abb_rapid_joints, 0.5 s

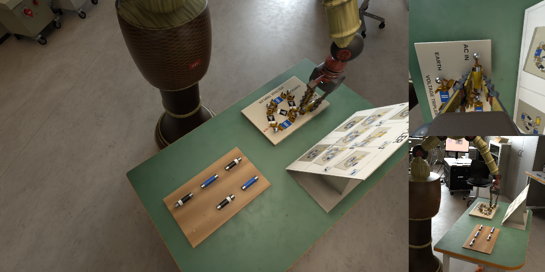R joints -23 45 31 70 0 33 -65, 629 260 906, -1 0 -100, 100 -2 -1, 26. Torso joints 409. Base. Camera 811 -371 1629, -40 26 -88, 60 80 -4
MoveAbsJ [-23.5,45.1,31.2,70.4,0.0,33.3,-65.4], vmax, fine, tool0;
g_MoveTo 25.6;
Set_torso [408.9];
Set_base [0.0,0.0,0.0];

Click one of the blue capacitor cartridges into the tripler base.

MoveAbsJ [-18.6,40.1,31.2,73.7,0.0,35.0,-70.3], vmax, fine, tool0;
g_MoveTo 33.6;
Set_base [0.0,-0.1,0.0];
